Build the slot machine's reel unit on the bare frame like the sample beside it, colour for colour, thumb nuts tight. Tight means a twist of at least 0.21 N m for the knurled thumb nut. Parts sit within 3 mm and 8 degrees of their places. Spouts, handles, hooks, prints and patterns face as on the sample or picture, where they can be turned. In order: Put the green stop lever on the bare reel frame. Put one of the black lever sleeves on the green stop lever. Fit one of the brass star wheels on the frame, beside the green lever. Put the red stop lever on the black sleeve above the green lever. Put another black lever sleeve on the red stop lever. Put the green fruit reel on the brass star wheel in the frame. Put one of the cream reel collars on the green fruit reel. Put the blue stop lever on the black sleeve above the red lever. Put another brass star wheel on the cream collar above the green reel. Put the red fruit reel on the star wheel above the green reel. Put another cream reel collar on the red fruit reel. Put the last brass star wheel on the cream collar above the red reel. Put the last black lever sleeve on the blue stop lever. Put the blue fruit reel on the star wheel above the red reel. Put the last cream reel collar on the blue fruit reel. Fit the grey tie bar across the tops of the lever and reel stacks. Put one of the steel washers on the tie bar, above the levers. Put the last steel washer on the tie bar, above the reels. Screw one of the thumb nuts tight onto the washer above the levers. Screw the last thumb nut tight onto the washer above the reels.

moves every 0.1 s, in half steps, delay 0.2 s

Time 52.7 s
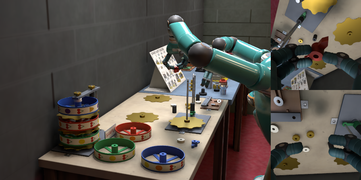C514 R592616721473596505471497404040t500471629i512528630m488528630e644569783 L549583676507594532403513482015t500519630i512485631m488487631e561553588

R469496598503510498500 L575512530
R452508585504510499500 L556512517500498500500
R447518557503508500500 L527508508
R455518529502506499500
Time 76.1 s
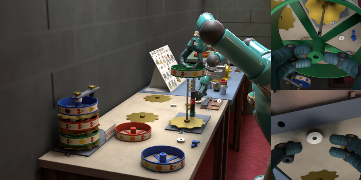C514 R592644756472596505453491412042t500470629i512529631m488529630e670572791 L559581658465593487562513423017t500519630i512484631m488486630e572533592

L500502500
L500508500
L500512500
L500510500
L500510500
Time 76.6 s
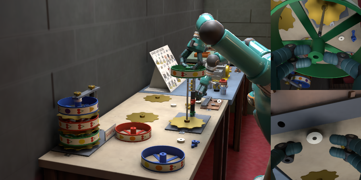C514 R592644756472596506453491412042t500470629i512529631m488529630e670572791 L559582658465593487562512423017t500519630i512484631m488486630e572533592

L500510500501498502500
L498510501
L498510501t500482488i500518487m500512495
L500510500
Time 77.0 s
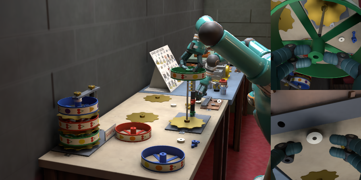C514 R592644756472596505453491412042t500470629i512529631m488529630e670572791 L559585658465593487563513423017t500519630i512484631m488486630e571535592

L502510499
L502508499
hold
hold
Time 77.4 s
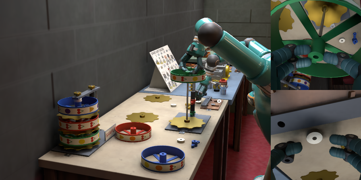C514 R592644756472596505453491412042t500470629i512529631m488529630e670572791 L559587659465593487563513423017t500519630i512484631m488486631e570535592

hold
R495518503 L500526500
R489534505 L500554500
R489540505 L498578501e485522506
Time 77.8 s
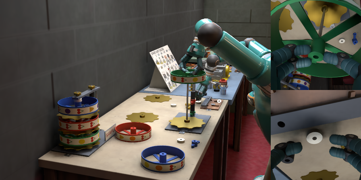C514 R592645756472596505453491412042t500470629i512529631m488529630e670572791 L559589658464593487563513423017t500519630i512485631m488486631e570536592

R495534503 L500586503e484524509
R500522503 L500588500e481530511
L500586500e479534512
L500584500e480534514
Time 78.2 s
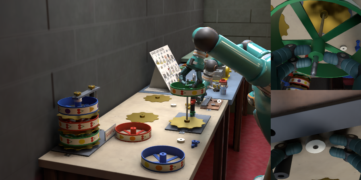C514 R590651757472596506453491412042t500470629i512529630m488529630e667575791 L559607658464592486563513423017t500519630i512485631m488486631e566542593

L500584500e481536518
L501582502
Rt500499501 L500578500
Rt500499502 L500566500
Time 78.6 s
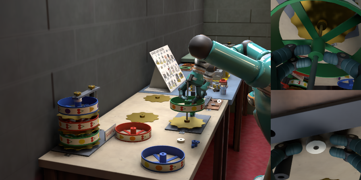C514 R590652757472596506453492412042t500470628i512529630m488529630e667575791 L559626658464592487563513423017t500519630i512485631m488486631e561550597

L500548503
R500504500 L498524501
R500504500500500500500t500499502
Rt500499502 L500500500
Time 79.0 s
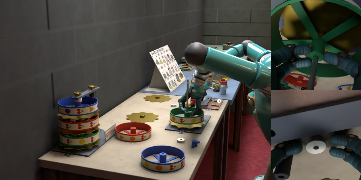C514 R590651757472596506453492412042t500470629i512529630m488529630e667575791 L559637658464592487563513423017t500519630i512485631m488486631e559556599

Ri500500501
Rt500504501i500496500m500496500 L500502500t500485491i500514491m500509496
Ri500495500m500495500 Lt500495498i500505498m500503499
Rt500505500i500495500 Lt500501500i500499500m500499500
Ri500495500m500495500 Lt500502500i500498500m500498500
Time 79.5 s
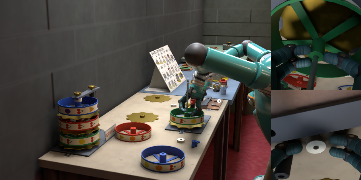C514 R590651757472596506453492412040t500471629i512528631m488528630e667575791 L559637658464592487563513423017t500519630i512485631m488486631e559556599

Ri500495500m500495500 Lt500504500i500496500m500496500
Rt500502500i500495500m500495500 Lt500505499i500495500m500495500
Rt500502500i500495500m500495500 Lt500508500i500491500m500487500
Rt500503500i500495500m500495500 Lt500505499m500490500
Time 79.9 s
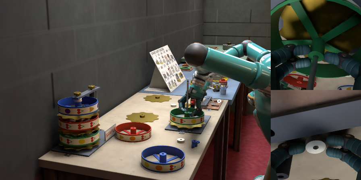C514 R590651757472596506453492412031t500475629i512524630m488523630e667575791 L559637658464593487563513423020t500522630i512483631m488485631e559556599

Rt500503500m500495500 Lt500502500m500493500
Rt500499500i500496500m500501500 Lm500498500
Rt500505498i500496499m500496498 Lt500499500
Rt500512494i500491496m500491495
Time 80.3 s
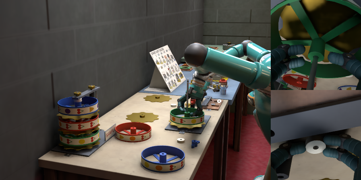C514 R590651757472596506453492412025t500476629i512519630m488518631e667575791 L559637658464593487563513423036t500528630i512475631m488474631e559556599

Rt500517491i500488494m500486493
hold
Rt500518491i500486494m500486493
hold
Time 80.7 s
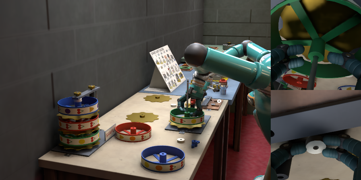C514 R590652757472596506453492412023t500478629i512519630m488517630e667575791 L559637658464593487563513423036t500527630i512474631m488474631e559556599

hold
R497478495500498500500i500485493m500485493 L502472503
R493448490500494500500 L506442505
R489418481500488500500t500516491i500486494m500486494 L512416511e522448497
R486402473500484500500t500512493i500489495m500489495 L518402515
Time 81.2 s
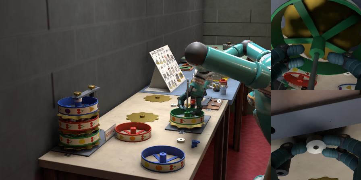C514 R589646756472596505455492411023t500478629i512519630m488517630e667574791 L559631659464593487563513423036t500527630i512474631m488474631e560553598

R484396470500484500500e483466490 L520392518
R483396468500482500500 L520392518
R480398465500482500500 L520392515
R478400462500482500500 L521392512498494501500
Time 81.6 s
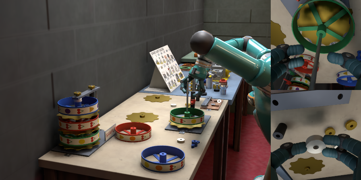C514 R586625749471596502466492406023t500478629i512519630m488517631e665567789 L563608663464593487563513423036t500527630i512474631m488474631e566541599

R474406452500480500500 L519394499498478501500e533452506
R470414443500480500500 L515404482499462498500e534454500
R466426431502480499500 L506438459499442498500e524470488
R461438420500480500500 L497474441500430500500e512486475
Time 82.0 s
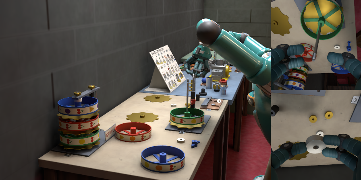C514 R582607741471596498478492403023t500478629i512519630m488517631e658564787 L567588663466592483571513431036t500527630i512474631m488474631e570534600

R458452412500480500500 L490500431500424500500e505498462
R456460409500482500500 L489512429500422500500e502504457
R456468406500482500500 L491516428500422500500e500510451
R455470405500482500500 L491514428500424500500e501512446
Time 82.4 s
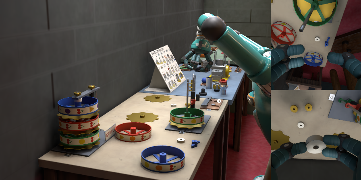C514 R572593721473596494494492400023t500478629i512519630m488517631e637557776 L567584648482593467598513482036t500527630i512474631m488474631e574530592

R455472405500482500500 L488514428500424500500e503514442
R455472405498482501500 L488516428500424500500e505516438
R458476402498482501500 L489518429500424500500e508520435
R464478400500482500500 L490520431500424500500
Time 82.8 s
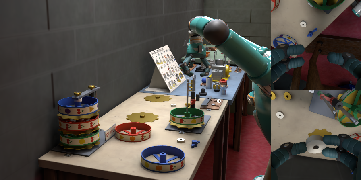C514 R562587701474596490508492401023t500478629i512519630m488517631e621553762 L565587632502593463592513538036t500527630i512474631m488474631e575533580

R475486395501480502500e454484420 L491526435500424500500
R486494393500480503500e461486424 L490532441498424501500
R501504394498480501500e466496431 L492542450498422501500
R512512399498482501500e472498436 L492550457500422503500e509548440
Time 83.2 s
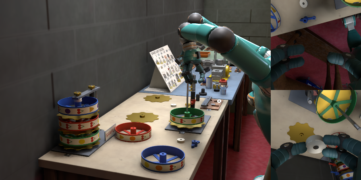C514 R556584678475596487522492403023t500478629i512519630m488517631e611550744 L564592618522593470557513582036t500527630i512474631m488474631e577540566

R516516418500486500500 L492560461500424503500e510550441
R515514441500490500500 L493564466500424500500
R511508470498494501500 L494568470500424500500
L493570473498424501500
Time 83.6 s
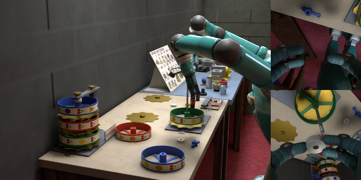C514 R559586660477596484533492406023t500478629i512519630m488517631e606549733 L562605610534593487503513599036t500527630i512474631m488474631e580549553

L495568472500424503500
L494568470501422502500
L495568469500422500500
L495568469498424501500
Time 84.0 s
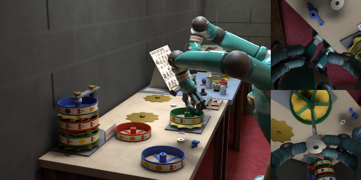C514 R560587659477596483533492406023t500478629i512519630m488517631e606550733 L561618605535593504455513588036t500527630i512474631m488474631e584556545

L495568472498424501500
L496566473498426501500
L498554477500440500500
L497540482500456500500
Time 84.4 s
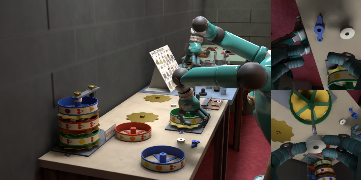C514 R560587659477596483534492406023t500478629i512519630m488517631e606550733 L560635599526594524411514544036t500527630i512474631m488474631e597566532

L499522491500476500500
L499506498498492501500
L500500500
L500500500500500500500
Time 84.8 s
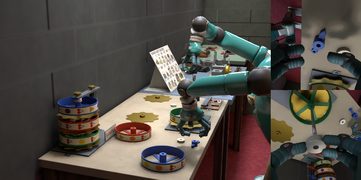C514 R560587659477596483534492406023t500478629i512519630m488517631e606550733 L560640596520594529404514524036t500527630i512474631m488474631e601568530

R500502500
R499506498
R499510498499500498500
R500512500498500497500
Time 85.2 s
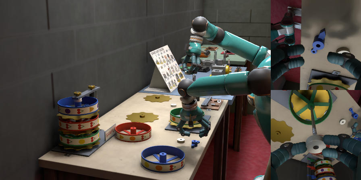C514 R560587659477596483534492406023t500478629i512519630m488517631e606550733 L560640596520594529404514524036t500527630i512474631m488474631e601568530

R500512500
R500510500497500500500
R499510498496500498500
R500510500
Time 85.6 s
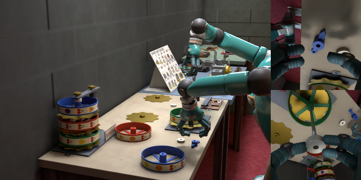C514 R560590659478596482533490406023t500478629i512519630m488517631e605552734 L560640596520594529404514524036t500527630i512474631m488474631e601568530

R500512500m500490496
R500512500
R500512500
R500512500
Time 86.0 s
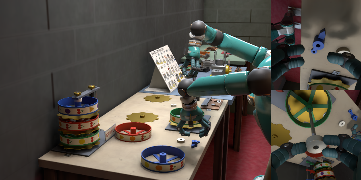C514 R560592659479596481533488406023t500478629i512519630m488517631e605553734 L560640596520594529404514524036t500527630i512474631m488474631e601568530

hold
R500502500
hold
hold
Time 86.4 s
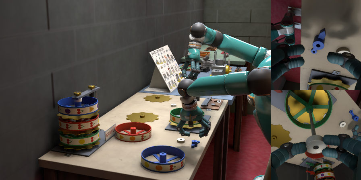C514 R560594659479596481533488406023t500478629i512519630m488517631e605554735 L560640596520594529404514524036t500527630i512474631m488474631e601568530

R500526500498502501500 L502518506
R500556500500504503500 L502538510
R498580501500502503500 L501542509
R500588500500500503500e493538515 L501536504
R500588500 L501522502
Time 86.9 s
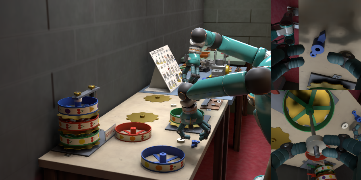C514 R560601659477595481532489406023t500478629i512519630m488517631e604557736 L560645598520594529404514524036t500527630i512474631m488474631e599567531

R500584500
R502584499
R501582502
R500568500
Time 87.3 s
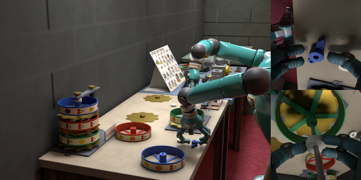C514 R560623659477595481532489406023t500478629i512519630m488517631e602569739 L560649598520594529404514524036t500527630i512474631m488474631e598568532

R500548500
R500526500
hold
Rt500513493i500488494m500489495
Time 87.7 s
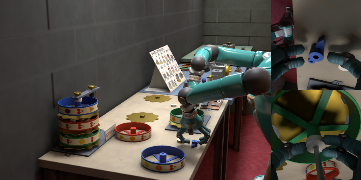C514 R560634659477595480532489406023t500478629i512519630m488517631e601575739 L560649598520594529404514524036t500527630i512474631m488474631e598568532

Rm500490495
Rt500510495i500491496m500492496 Lt500496500i500505500m500504500
Rt500504499i500497499m500497499 Lt500495500m500505500
Rt500499500i500501500m500501500 Li500505500m500505500
Rt500498500i500502500m500502500 Lt500497500i500505500m500505500
Rt500496500i500504500m500503500 Lt500498500i500505500m500505500
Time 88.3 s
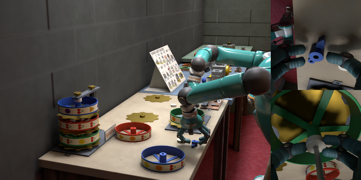C514 R560634659477595480532489406023t500478629i512519630m488517631e601575739 L560649598520594529404514524029t500523630i512478631m488477631e598568532

Rt500495500i500504500m500504500 Lt500498500i500505500m500505500
Rt500492501i500508500m500510500 Lt500497500i500505500m500505500
Rt500496500i500506500m500508500 Lt500496500i500505500m500505500
Lt500496500i500505500m500505500
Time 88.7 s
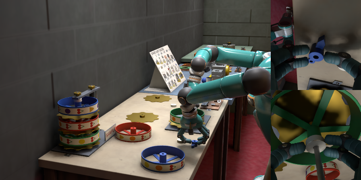C514 R560634659477595481532489406031t500473629i512523631m488521631e601575739 L560649598520594529404514524021t500521630i512483631m488483631e598568532

Rt500501500 Lt500501500i500505500m500502500
Rt500501500 Lt500498498i500502498m500502498
Lt500492495i500506496m500506496
Lt500487492i500508494m500509495
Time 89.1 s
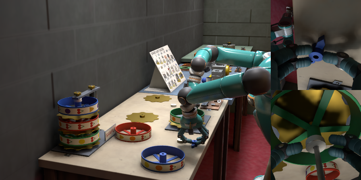C514 R560634659477595480532489406040t500470629i512528631m488528631e601575739 L560649598520594529404514524016t500520630i512487632m488486631e598568532

Lt500490495i500507496m500507497
Lt500489494i500509495m500508496
Lt500488494
Lm500509496
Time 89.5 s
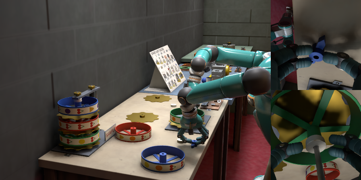C514 R560634659477595480532489406040t500471629i512528631m488528631e601575739 L560649598520594529404514524015t500519630i512487631m488486630e598568532

hold
Lt500488493i500510495
R502496499 L500496503t500487493
R506474501e504480502 L502476510m500510496
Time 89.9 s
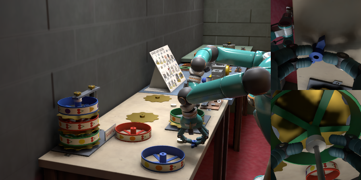C514 R560634659477595480532489406040t500471629i512528631m488528631e601575739 L560649598520594529404514524015t500519630i512487631m488486630e598568532

R510448503e507464503 L504450524i500511494m500510495
R516420506e512452511 L509428540498496501500t500487492
R522406507e516448508 L512414552t500486492i500512493m500511494e497494502
R525396507e517444507 L513408560500496500500t500486491m500512494e482484515
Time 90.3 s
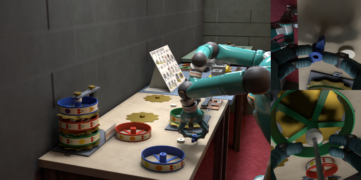C514 R562624659477595480532488406040t500471629i512528631m488528631e602569740 L561640603520594528404513523015t500518630i512487631m488486631e598566532

R525396507500500500500e520444508 L514410561500496500500i500513492
R524396510 L513408564500496500500
R523400515500502500500 L515410563499496498500
R518402529500508500500 L513412567500496500500
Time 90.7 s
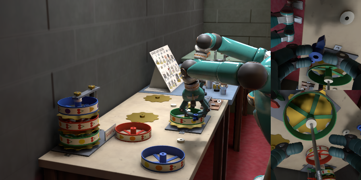C514 R566604661476595480532488406040t500471629i512528631m488528631e605560741 L563622615518594529403513520015t500518630i512487631m488486631e595564534

R512414548502512499500 L512416570500496500500
R500444573502520499500e536472541 L511422575500496500500
R490478593500526500500e539488556 L510426581500496500500
R481506601500530500500 L509432586500496500500
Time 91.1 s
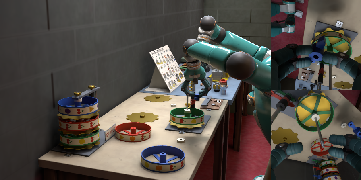C514 R570584669475595482526489404040t500471629i512528631m488528631e611550744 L566603629517594529402513517015t500518630i512487631m488486631e587557542

R477524602502530499500 L510438591500496500500
R473532600502530499500 L508444595502496499500
R471532598502528499500 L509452599502496499500
R474532599500528500500 L508460602500496500500
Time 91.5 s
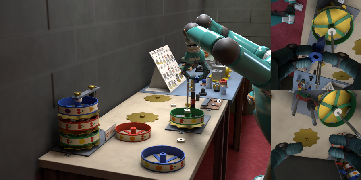C514 R565586690472595488505489401040t500471629i512528631m488528631e618551756 L568589648516595528402513514015t500518630i512487631m488486631e578547557

R474532599500530500500e533516540 L508468605500496500500
R474530599502530499500 L507484607500496500500
R473530597502530499500 L507498603500496500500
R473532597503528500500 L504510585500496500500
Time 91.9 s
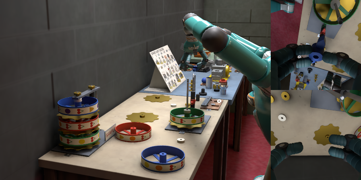C514 R559594715471596495480489403040t500471629i512528631m488528631e626556768 L570581673516595528401513510015t500518630i512487631m488486631e571537583

R474532599501528502500 L502516562
R474530599500530500500 L500510532503498500500
R473530597502530499500e516512516 L501504509
R473532597502530499500e514510512 L499500498
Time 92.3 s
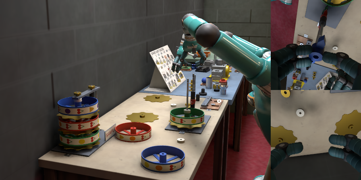C514 R554600733471596501462490408040t500471629i512528631m488528631e630560773 L570584687515595528401513509015t500518630i512487631m488486631e569537595

R473532597501528502500
R473538597500528500500
R472540593502526499500
R471552584502522499500
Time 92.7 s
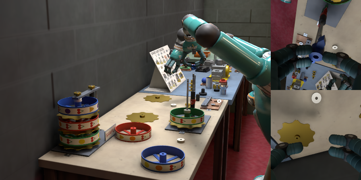C514 R547608757473596508441490420040t500471629i512528631m488528631e633564776 L570584687515595529401513508015t500518630i512487631m488486631e569537596

R469562578501518502500
R467574567501514502500
R465582559500510500500
R467588547500506500500e474542487
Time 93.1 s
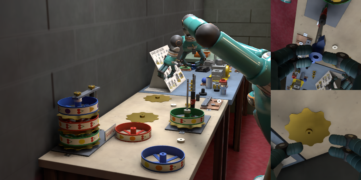C514 R541621775474596513430491429040t500471629i512528631m488528631e629571775 L570584687515594529401513508015t500518630i512487631m488486631e569537596

R469588539e471540484
R475574530e474538484
R482556520e481528487
R492530510
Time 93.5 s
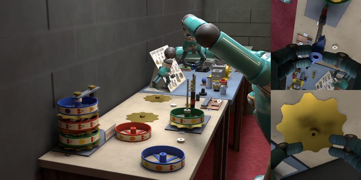C514 R534639783475596513428491431040t500471629i512528631m488528631e623580772 L570584687515594529401513508015t500518630i512487631m488486631e569537596

R497508502
hold
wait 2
L500504500
L502508499502500499500
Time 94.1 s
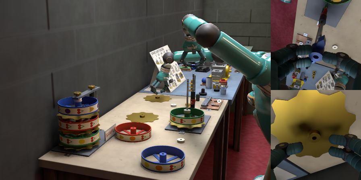C514 R533643785475596513428491431040t500471629i512528631m488528631e622582771 L570584687515594529401513508015t500518630i512487631m488486631e569537596

L502512499
L499512498502498499500
L500510500502498499500
L500510500503500498500
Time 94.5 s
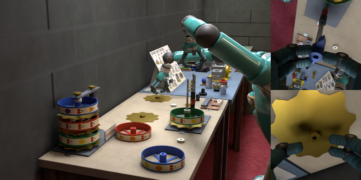C514 R533643785475596513428491431040t500471629i512528631m488528631e622582771 L570586687515594530401513508015t500518630i512487631m488486631e568538595

L500512500
L499512498
L500510500
L500510500
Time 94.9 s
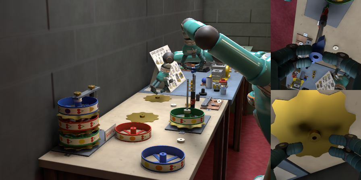C514 R533643785475596513428491431040t500471629i512528631m488528631e622582771 L570588687516593532401514508015t500518630i512487631m488486631e568539594

L500512500
L500512500
L500510500
L500510500
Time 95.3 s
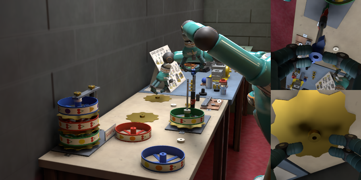C514 R533643785475596513428491431040t500471629i512528631m488528631e622582771 L570590687516593532401514508015t500518630i512487631m488486631e567540594

L500512500
L500512500
L499510498
L499508498
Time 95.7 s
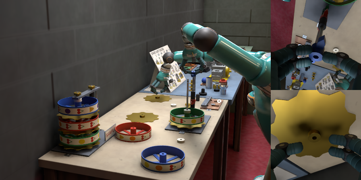C514 R533643785475596513428491431040t500471629i512528631m488528631e622582771 L570593687516594532401514508015t500518630i512487631m488486631e566541594

L500504500
hold
hold
R496518505t500502500i500498500m500498499 L500522500
